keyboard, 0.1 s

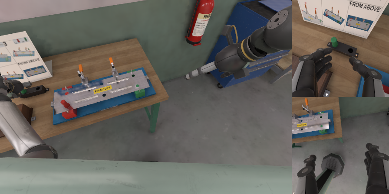R 219 339 323, -22 90 37, 94 10 32, 126, tips 0 -75 145, 23 74 147, 0 74 147, -23 74 147. L -701 579 425, -43 76 48, 78 4 63, 44, tips 0 32 144, 23 -30 146, 0 -30 146, -23 -30 146. Base. Camera 704, 0 84 54, 100 0 0

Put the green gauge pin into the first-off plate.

L> a12 w5 k2 l2 x1
